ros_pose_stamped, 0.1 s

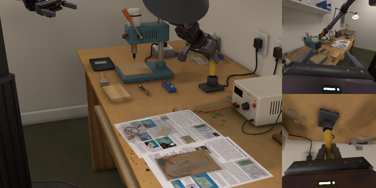R 472 -572 123, 67 -26 -70, 36 93 -1, 24. L 396 75 273, -17 -98 -7, -98 18 -10, 110. Camera -875 -1014 580, 80 45 -39, 48 -87 -2
right_pose: {position: {x: 0.4723, y: -0.5717, z: 0.1228}, orientation: {x: 0.167, y: 0.906, z: -0.073, w: 0.381}}
right_gripper: {position: 0.0240}
left_pose: {position: {x: 0.3957, y: 0.0751, z: 0.2729}, orientation: {x: 0.440, y: -0.584, z: 0.465, w: 0.498}}
left_gripper: {position: 0.1100}

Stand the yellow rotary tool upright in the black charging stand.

right_pose: {position: {x: 0.4720, y: -0.5724, z: 0.1171}, orientation: {x: 0.167, y: 0.906, z: -0.074, w: 0.381}}
right_gripper: {position: 0.0000}
left_pose: {position: {x: 0.3955, y: 0.0752, z: 0.2729}, orientation: {x: 0.440, y: -0.584, z: 0.466, w: 0.498}}
